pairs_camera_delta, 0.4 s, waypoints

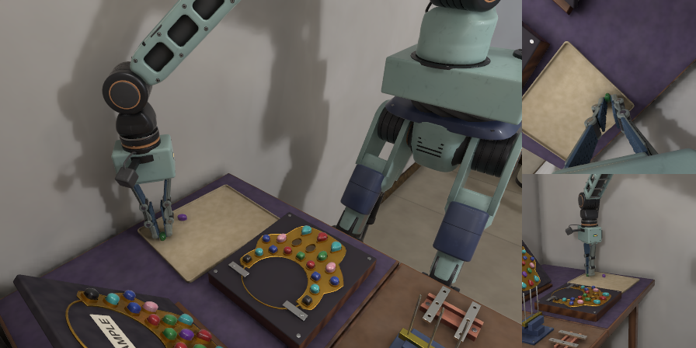R -197 102 713, 3 84 54, -98 14 -16, 12. Base. Camera 494, -3 -84 -54

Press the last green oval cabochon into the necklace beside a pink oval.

position x=+28 y=-22 z=-20 rotation rx=+0.2 ry=+5.1 rz=+3.0 grip=-5 | base forward=+0 left=+0 turn_left=+0.0
